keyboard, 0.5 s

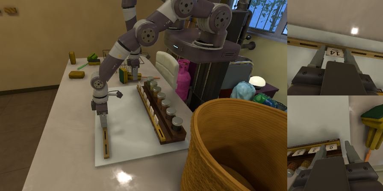R -47 460 965, 0 100 -1, -24 1 97, 59. L -181 537 603, 0 100 0, -24 0 97, 59. Base. Camera 582, 2 54 84, 100 -3 0

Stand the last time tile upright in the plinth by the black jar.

L> f1 x13
